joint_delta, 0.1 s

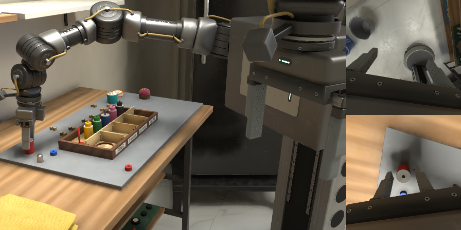R joints 102 30 -129 56 -64 21 -37, 672 -428 53, 11 -5 -99, -40 -92 0, 48. L joints -29 147 36 88 -82 47 124, 499 405 352, 0 0 -100, 0 -100 0, 110. Torso joints 634. Camera 832 691 549, -48 -80 -36, -86 51 2

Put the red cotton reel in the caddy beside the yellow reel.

R499500500499501500499500
